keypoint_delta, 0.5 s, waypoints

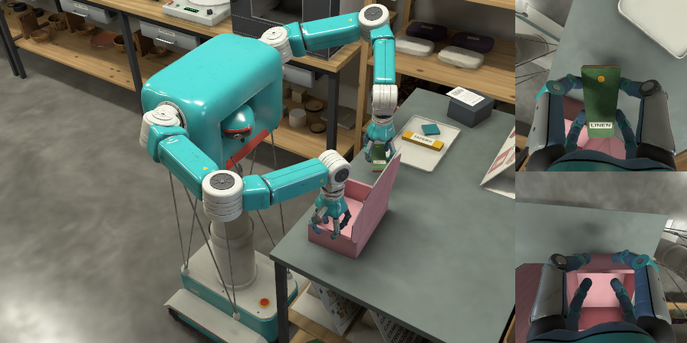R 135 1089 1034, -2 100 -1, -24 0 97, 44, tips 0 -29 123, 29 0 123, 0 29 123, -29 0 123. L 318 1089 1346, 1 100 1, 77 -1 64, 61, tips 0 37 123, 37 0 123, 0 -38 123, -36 0 123. Base. Camera 1206, -4 65 76, 100 6 0

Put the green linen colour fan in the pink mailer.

R500500500501500496499500504t500500500i500500500m500500500r499500500 L399502329501501463497499536t500481494i473500491m500527491r526500491 B500500500
